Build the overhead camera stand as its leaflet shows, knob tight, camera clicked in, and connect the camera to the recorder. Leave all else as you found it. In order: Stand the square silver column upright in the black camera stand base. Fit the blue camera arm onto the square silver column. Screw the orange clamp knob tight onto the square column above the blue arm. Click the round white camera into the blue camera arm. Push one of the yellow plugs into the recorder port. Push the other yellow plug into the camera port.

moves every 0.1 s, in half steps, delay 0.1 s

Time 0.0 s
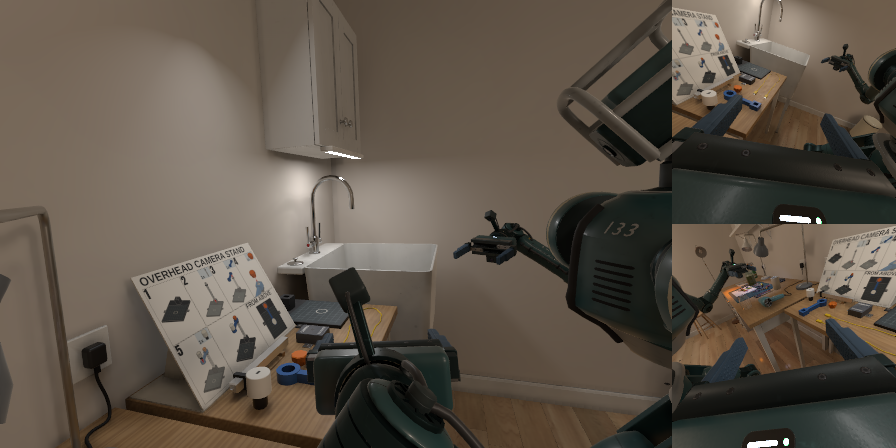C506 R592555481426516435434500575110e684584477 L511548352512515598599496489110e566577278

hold
R500496500 L500496500
R500484500e500484500 L500484500e500484500
R500468500e501468498 L500468500e500468500
R500458500e500458500 L500456500e500458500
R500450500e498456504 L500448500e496454498
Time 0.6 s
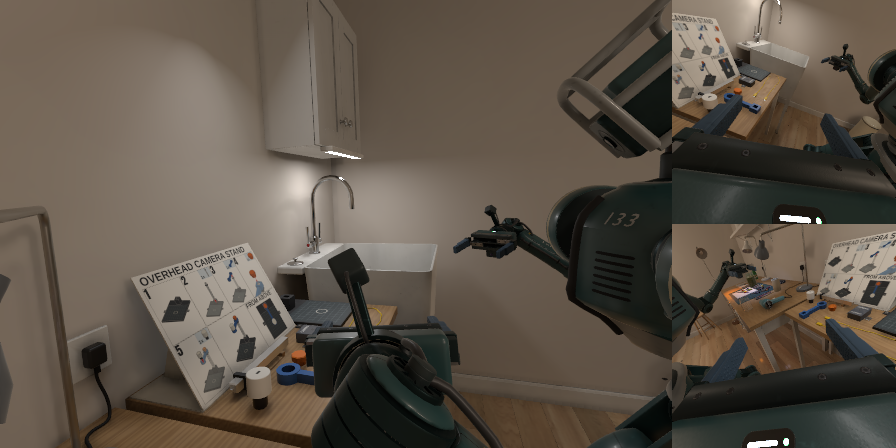C506 R592550481426516435434500575110e684581477 L511543352512515598599496489110e566574278

R500450500e498456506 L500450500e496456498
R500458500e499460502 L500458500e500460500
R500462500e501460498 L500462500e502462501
R500462500e501460498 L500462500e502460501
R500458500e500458500 L500458500e500458500
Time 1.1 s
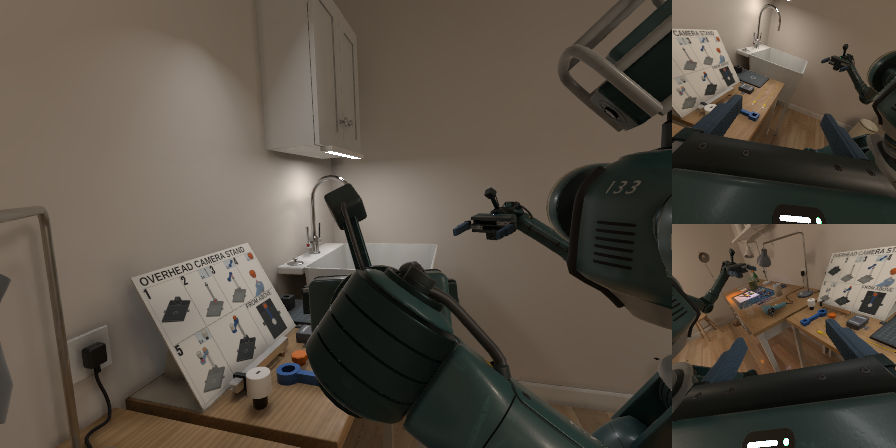C506 R592537481426516435434500575110e684569478 L511531352512515598599495489110e566562278

R500460500e500460500 L500460500e500460500
R500462500e501462498 L500464500e502462501
R500472500e502464494 L500472500e504464500
R500486500e502476494 L500486500e504478500
L500496500
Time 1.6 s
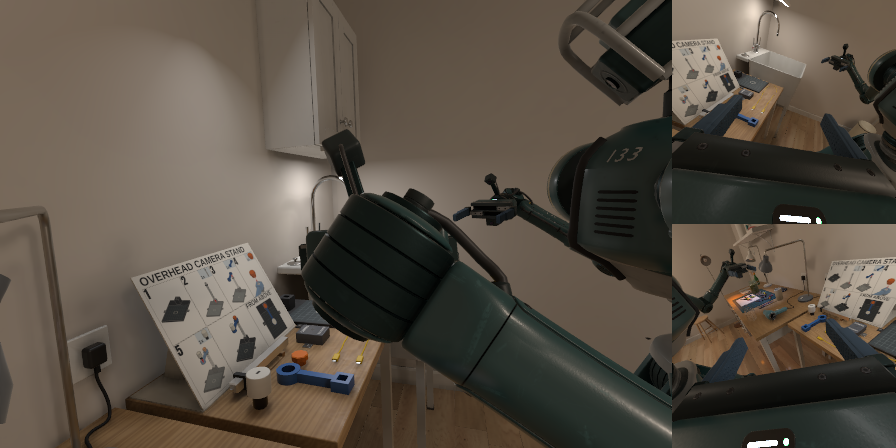C506 R592528481426516435434500575110e684558478 L511521352512515598599496489110e566551278

hold
hold
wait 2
B501499500
B504495499
B508491498
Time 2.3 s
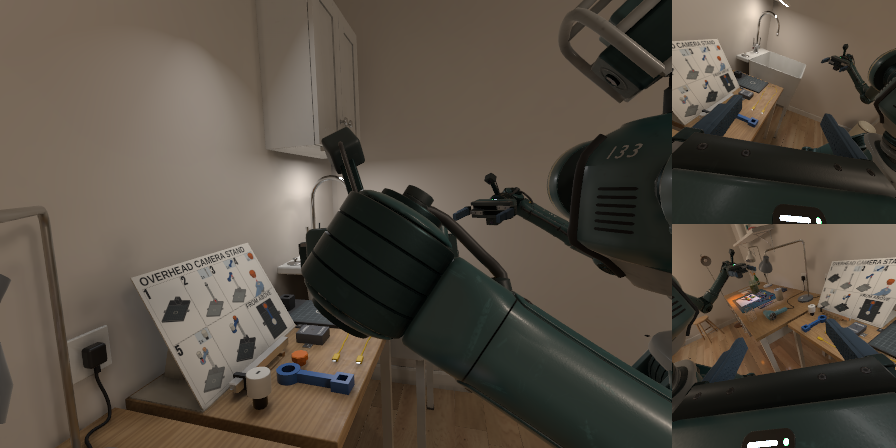C506 R592528481426516435434500575110e684557477 L511521352512515598599496489110e566550278

B512486497
B515482496
B517478495
B520475494
B523472493
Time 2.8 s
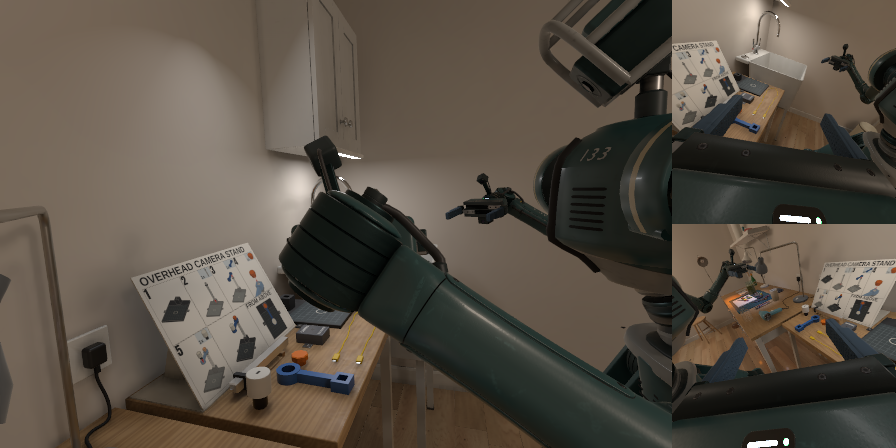C506 R589527491425516436435500576110e681557487 L507521363513515598599496488110e561550289

B526469492
B528467492
B529465492
B530463492
B530462492
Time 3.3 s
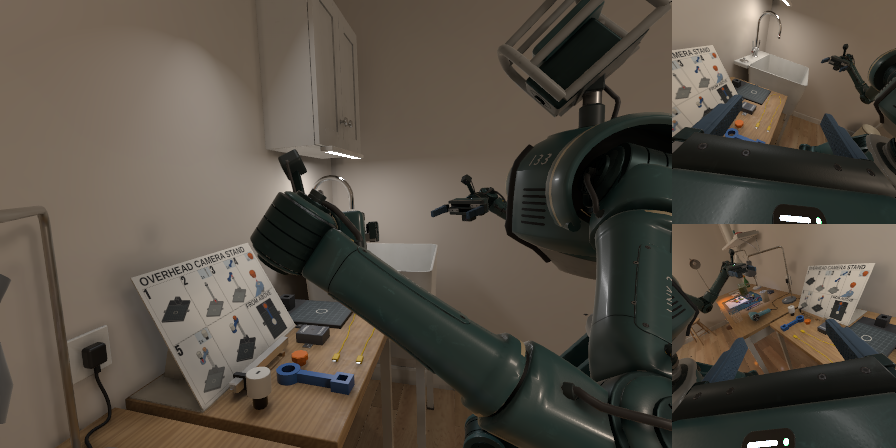C506 R584527514423516438438500578110e676557506 L498521388516515598599495485110e550550312

B531463491
B531463491
B530463491
B529464492
B528466492
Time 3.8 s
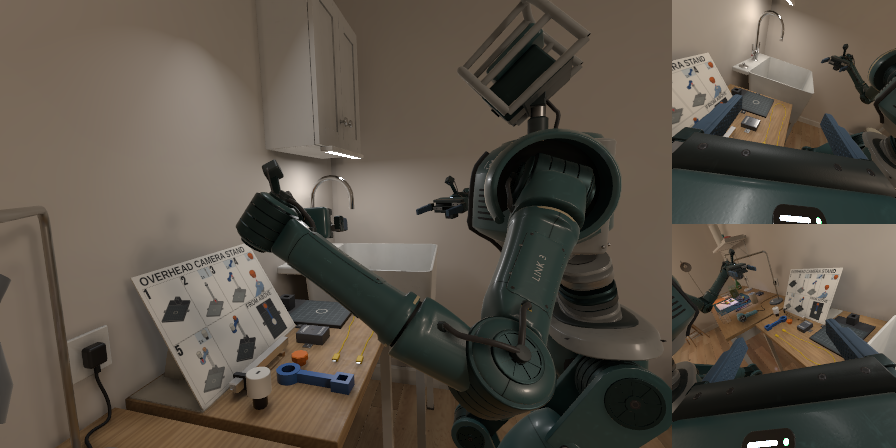C506 R578528540421516441440500580110e670557529 L488521417519515597598495482110e538550340

B526469493
B523472494
B521475494
B518478495
B515482496
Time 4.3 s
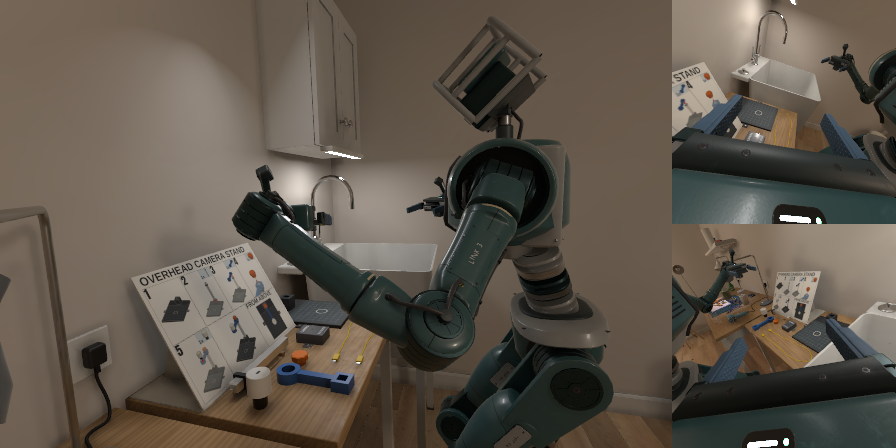C506 R574528560420516443442500582110e666557548 L481521440521515597598495479110e528550362

B512486497
B508490497
B505494498
hold
hold
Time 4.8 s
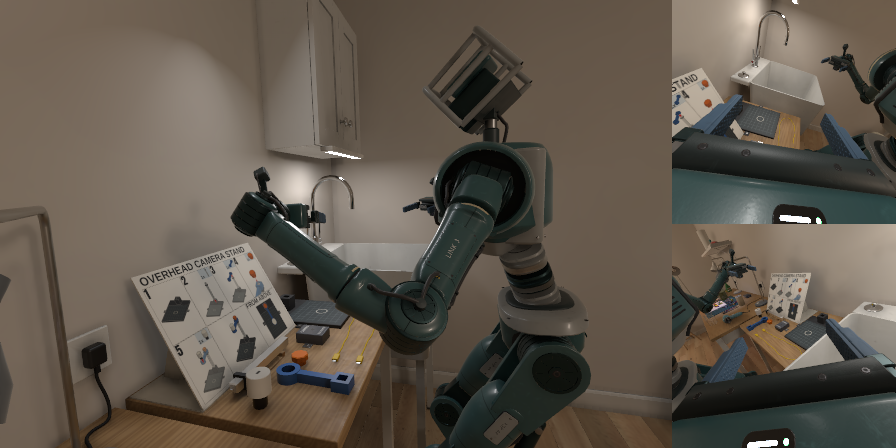C506 R573528571419516444443500582110e664557556 L478521452523515596597495478110e524550372

hold
hold
hold
L492522499493502501460
L482548497487502505460
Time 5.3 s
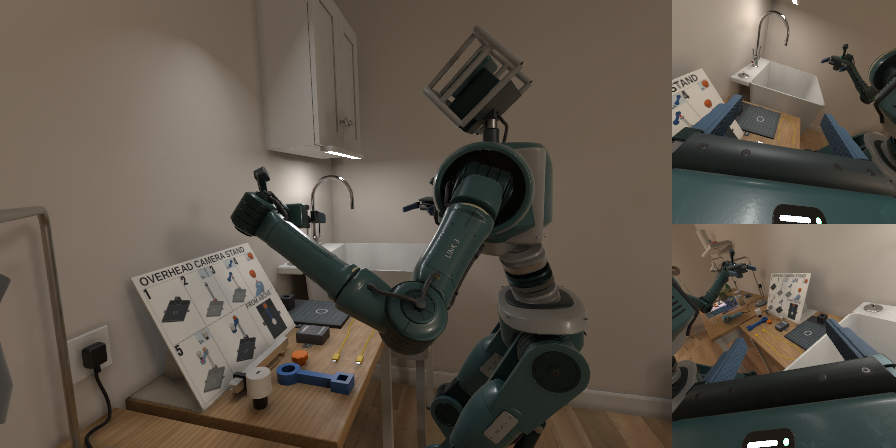C506 R573528571419516444443500582110e664557556 L478522452523516596597496478110e524550372

L469576496479504509460
L461596495472506510460
L457608495468506510460
L455616494467504512467
L453618493465504511500
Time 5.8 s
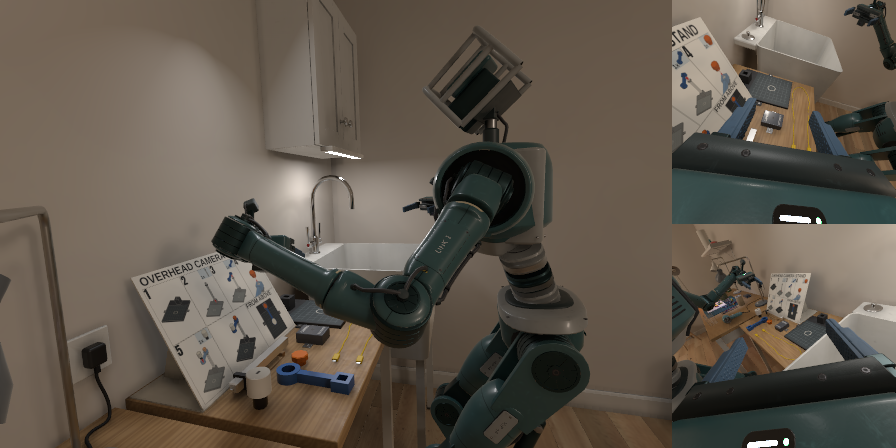C506 R573528571419516444443500582110e664557557 L468546451525540588596498473069e521548374

L452616491465506511500
L452616491464506513500
L454614492467504512500
L462610497471504512500
L472600506476504510500
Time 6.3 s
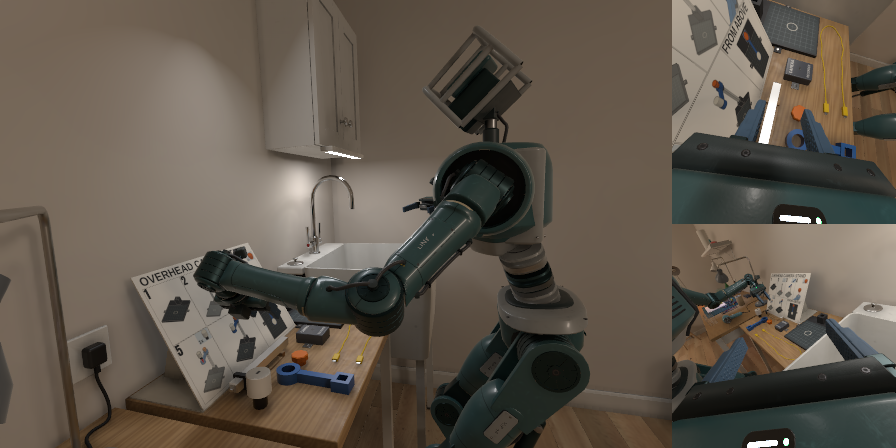C506 R573528571419516444443500582110e664557557 L456578449524568570595499468050e513547383

L488576514485502505500
L499554519
L502528512
L500510504499498502500
hold
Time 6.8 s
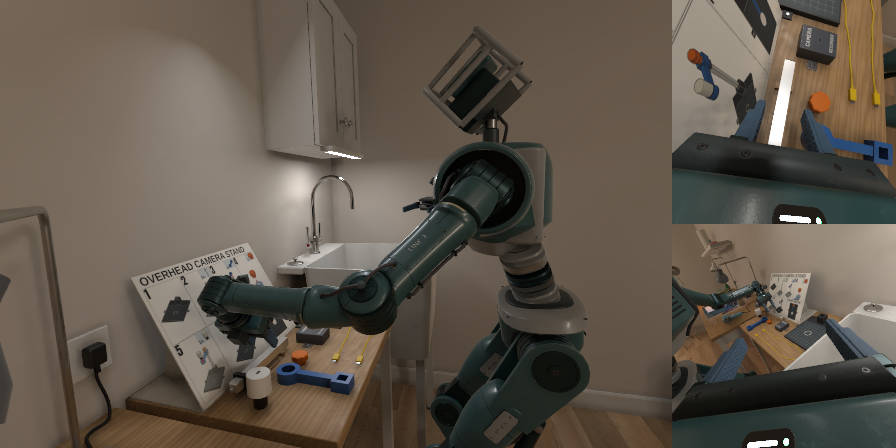C506 R573528571419516444443500582110e664557557 L454594452523574563594499467050e511550390

hold
hold
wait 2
L502514510
L506530518500502500500
L508540523
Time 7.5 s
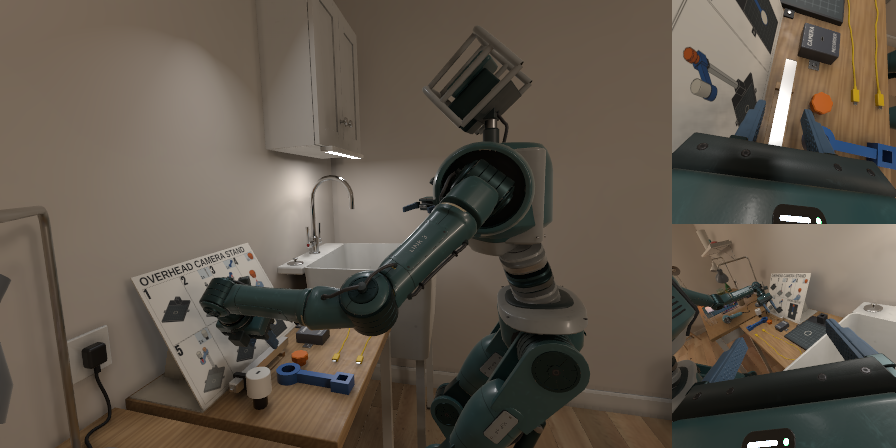C506 R573528571419516444443500582110e664557557 L454596453522575563594500467050e511550390

L508540523
L507536520502500501500
L504530517
L502518512
L500506504
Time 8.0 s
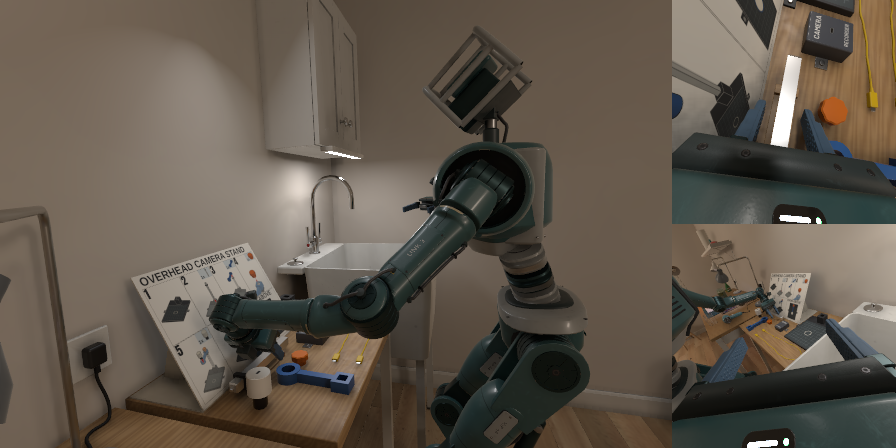C506 R573528571419516444443500582110e664557557 L456605459523574563594500466050e512554395

hold
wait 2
L500500500500500500460
L500500500500500500460
L500500500500500500460
L500500500500502500460
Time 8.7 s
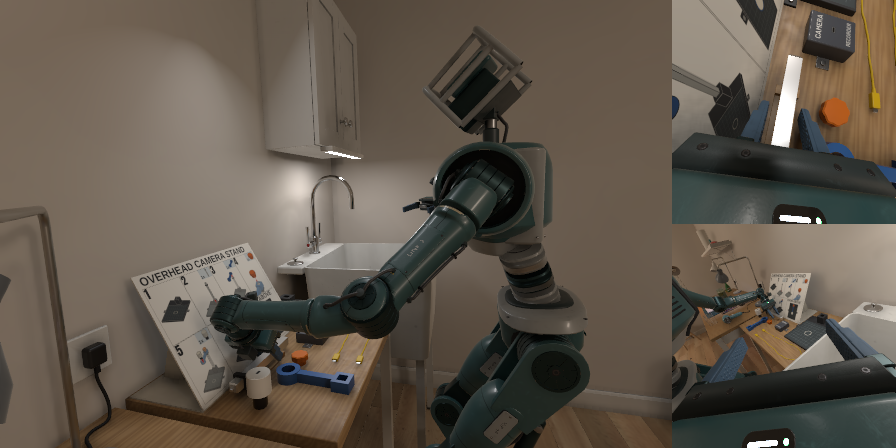C506 R573528571419516444443500582110e664557557 L456606459522574563594500466037e512554396

L500500500500502500467
L500500500500500500500
hold
hold
L500488500e503504499
L500466500e501498492
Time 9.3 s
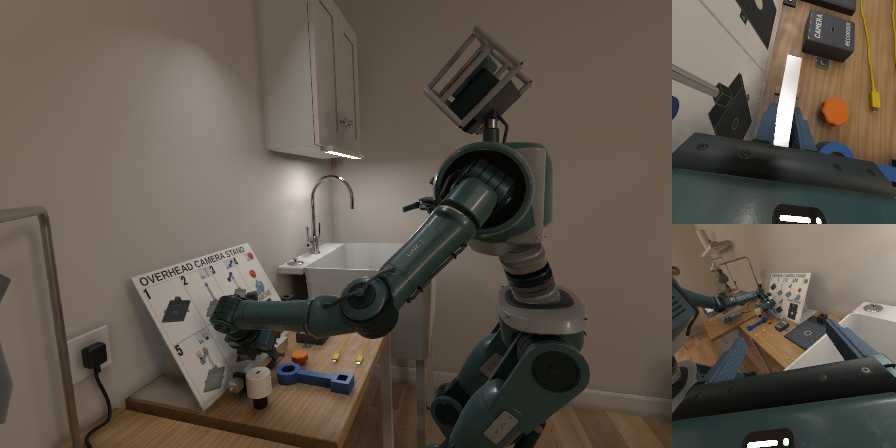C506 R573528571419516444443500582110e664557557 L456606459523574563594500466019e512554396

L502444510495504502500e495488491
L506430522488514508500
L509434541479524515500
L510448558470534520500
L512458574464542524500
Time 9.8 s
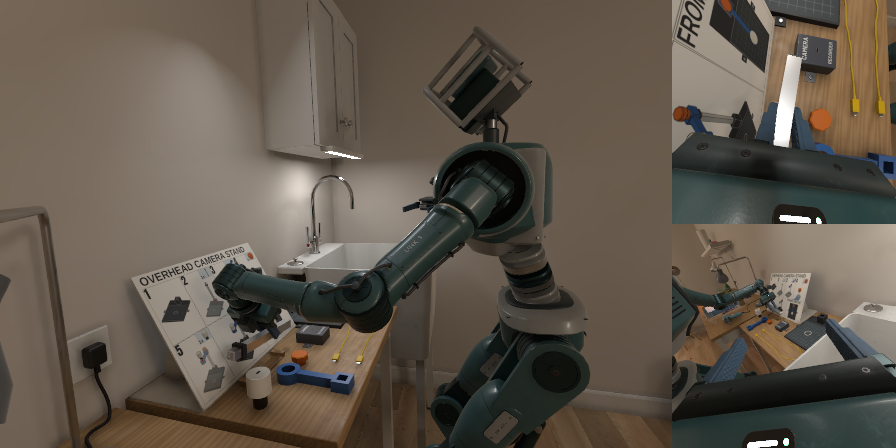C506 R573527571419516444443500582110e664557557 L457592464524581554590503457019e509550396

L512460581464544528500
L510464584466544536500
L508470586472544542500
L506476589479544545500
L505482591484544548500
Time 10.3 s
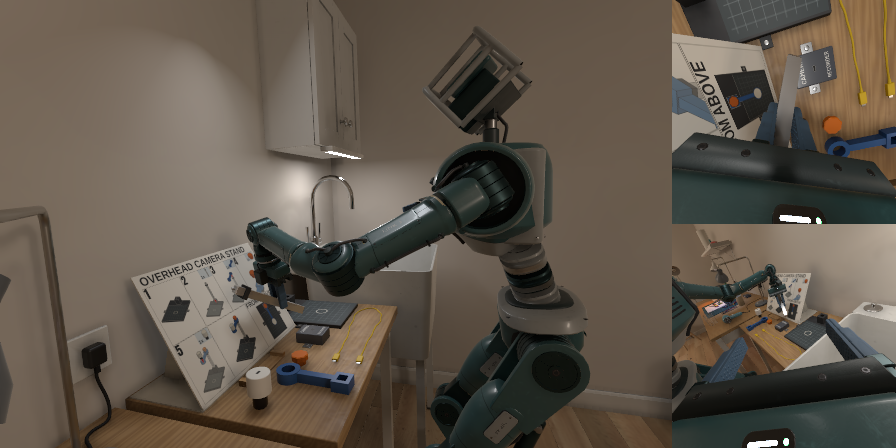C506 R573528571419516444443500582110e664557557 L460582486510598517563507423019e499540417

L503484592486544548500
L502484594487544551500e504488562
L503484597489544552500e509492562
L506484596490544550500
L504482595490542550500
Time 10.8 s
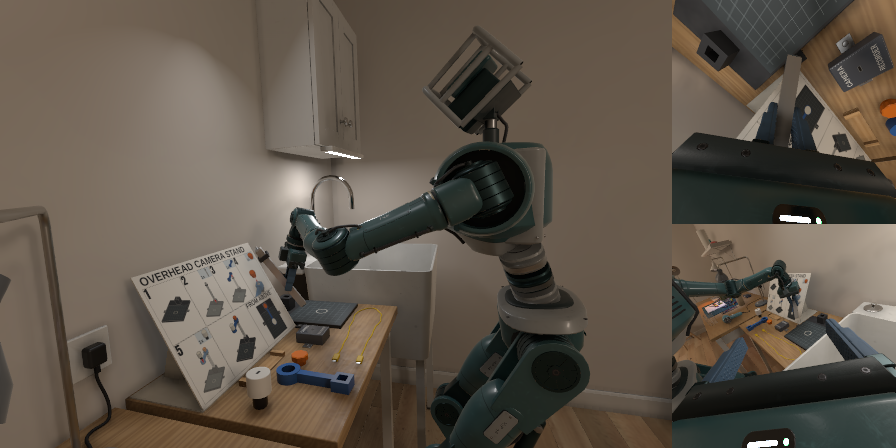C506 R573528571419516444443500582110e664557557 L461577512468594509520516403019e499535435

L504482595491542548500e509474556
L504480588492540544500e504460552
L504482578494534541500e504456547
L503486560496526531500e504458536
L502490542496518520500e506470528
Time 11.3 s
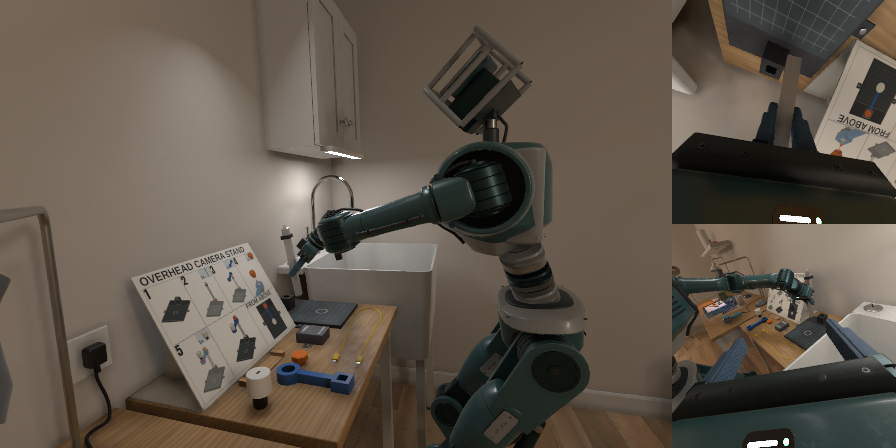C506 R573528571419516444443500582110e664557556 L463573537435573520476506403019e501527450

L501494524497510512500
L502498512500504506500
hold
L501500498500502500500
hold
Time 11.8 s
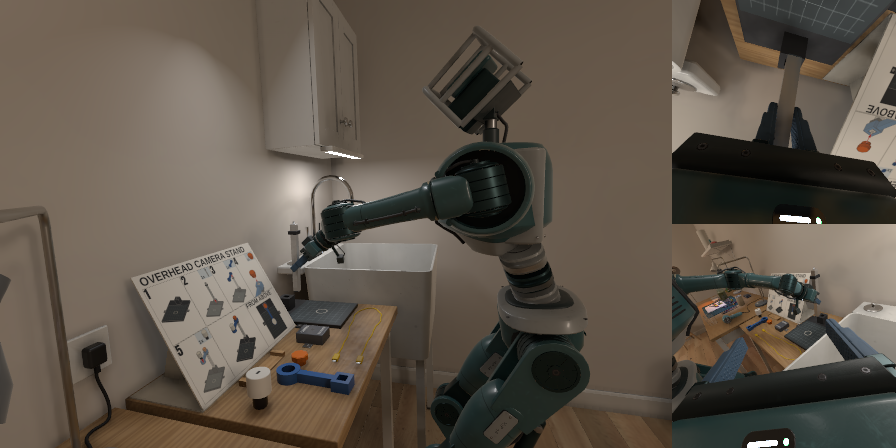C506 R573528571419516444443500582110e664557557 L464571543430566525467501406019e502523454

L498500499e498492504
Le498488504
hold
hold
hold
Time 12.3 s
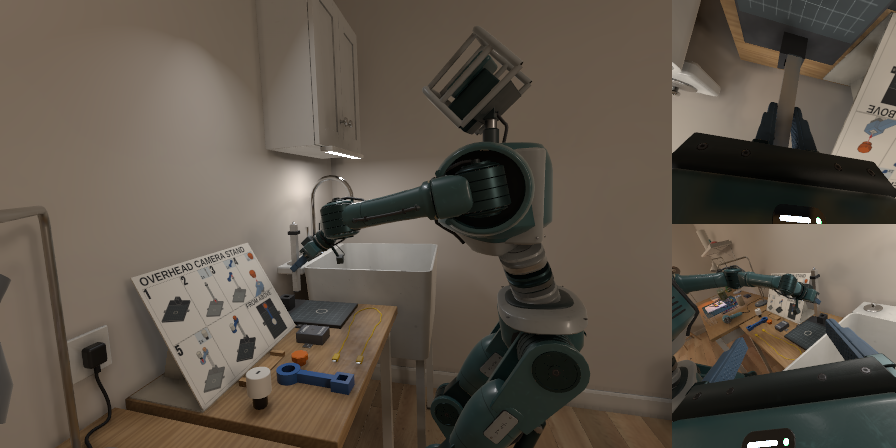C506 R573528571419516444443500582110e664557557 L464571543430567526466501406019e502522454

L482502506
L464504513
L456508516
L459510515501502498500
L472516510
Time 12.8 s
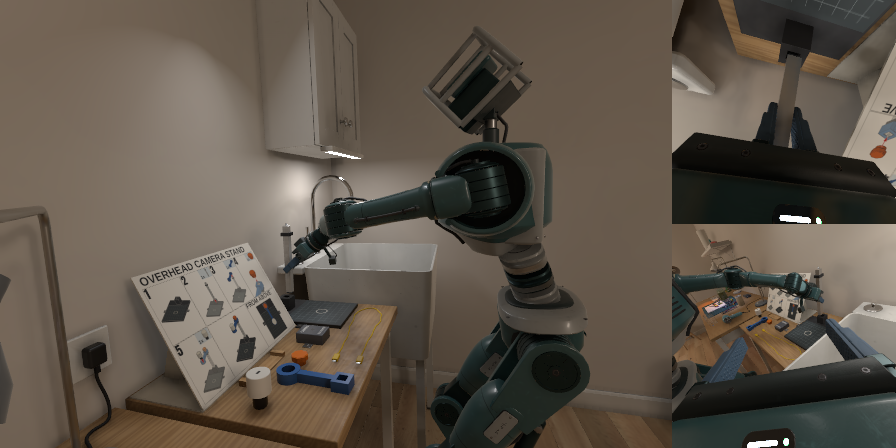C506 R573528571419516444443500582110e664557557 L457573545430567525466500406019e504522457

L487522505
L497526503
L499528502
L502534501
L502542501
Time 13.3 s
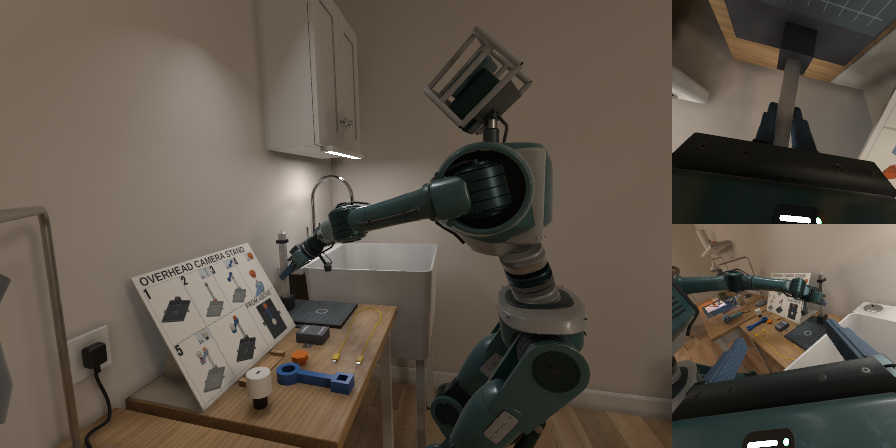C506 R573528571419516444443500582110e664557557 L453579547431567526466501406019e506525461

L502540501
L502530501
L500518500500500500500
hold
hold
